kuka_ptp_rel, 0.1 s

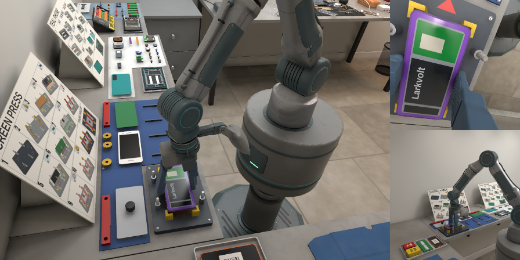R joints -11 29 114 6 45 -67, 480 107 44, -14 5 -99, -95 28 14, 71. Torso joints 106. Base. Camera 754 540 657, -41 -65 -64, -87 49 6

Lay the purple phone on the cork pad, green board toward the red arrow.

PTP_REL {A1 -0.01, A2 0.17, A3 0.13, A4 0.03, A5 -0.30, A6 -0.03}
GRIP(67.5)
